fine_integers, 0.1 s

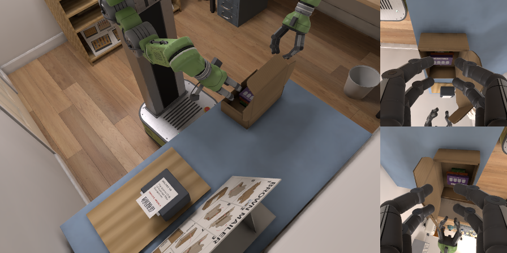R 537 -143 216, 25 49 -84, -97 5 -25, 30, tips 19 -23 146, 18 23 146, -18 23 147, -18 -23 146. L 540 158 159, 2 -57 -82, 100 0 2, 30, tips 18 23 146, 18 -22 147, -18 -23 147, -18 23 147. Base. Camera 902 -592 939, -42 31 -85, 70 71 -9
53729,-14345,21585,-18374,18135,2339,2987,1852,-2308,14604,1842,2279,14629,-1842,2291,14657,-1842,-2327,14648,54021,15781,15851,18682,18622,-5611,2977,1833,2338,14645,1842,-2239,14668,-1842,-2276,14662,-1842,2262,14659,0,0,0

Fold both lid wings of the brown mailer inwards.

56784,-16648,19773,-18650,18470,4883,3033,1852,-2299,14601,1842,2282,14624,-1842,2293,14652,-1842,-2324,14653,57101,16981,17463,18672,18557,-5519,2993,1833,2372,14660,1842,-2251,14715,-1842,-2282,14624,-1842,2284,14622,1,-18,0
